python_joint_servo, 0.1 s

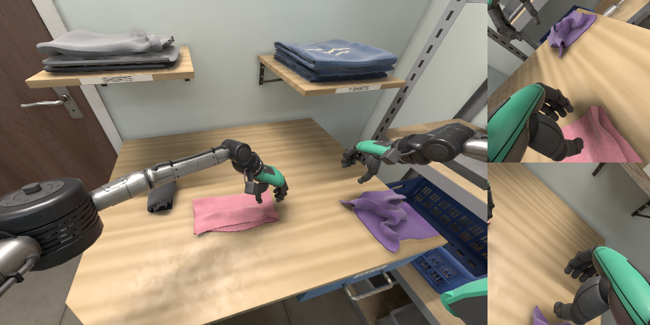R joints 53 104 -63 117 81 -31 16, 447 -431 946, 9 1 -100, 99 12 9, 48, tips 14 15 125, 21 78 125, 4 78 125, -13 78 121, -27 80 109. L joints 77 3 -88 67 92 -51 -34, 464 -182 855, 1 0 -100, 2 100 0, 43, tips 15 -18 125, 21 -76 125, 4 -76 125, -12 -76 122, -28 -78 109. Torso joints 267. Base. Head -12 36. Camera 129 -18 1328, 73 -17 -66, -21 -98 2
right.servo_j([0.925, 1.808, -1.094, 2.034, 1.407, -0.549, 0.274])
right.gripper.move(0.048)
right.move_thumb(0.014, 0.015, 0.125)
right.move_index(0.021, 0.078, 0.125)
right.move_middle(0.004, 0.078, 0.125)
right.move_ring(-0.013, 0.078, 0.121)
right.move_little(-0.027, 0.080, 0.109)
left.servo_j([1.348, 0.048, -1.540, 1.174, 1.602, -0.890, -0.590])
left.gripper.move(0.043)
left.move_thumb(0.015, -0.018, 0.125)
left.move_index(0.021, -0.076, 0.125)
left.move_middle(0.004, -0.076, 0.125)
left.move_ring(-0.012, -0.076, 0.122)
left.move_little(-0.028, -0.078, 0.109)
torso.move(0.267)
base.move(0.000, 0.000, 0.000)
head.move(-0.211, 0.630)

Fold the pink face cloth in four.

right.servo_j([0.925, 1.808, -1.093, 2.034, 1.406, -0.549, 0.275])
right.move_thumb(0.015, 0.015, 0.125)
right.move_little(-0.027, 0.081, 0.109)
left.servo_j([1.333, 0.036, -1.542, 1.148, 1.603, -0.889, -0.611])
left.move_thumb(0.015, -0.017, 0.125)
left.move_index(0.021, -0.075, 0.125)
left.move_ring(-0.013, -0.076, 0.122)
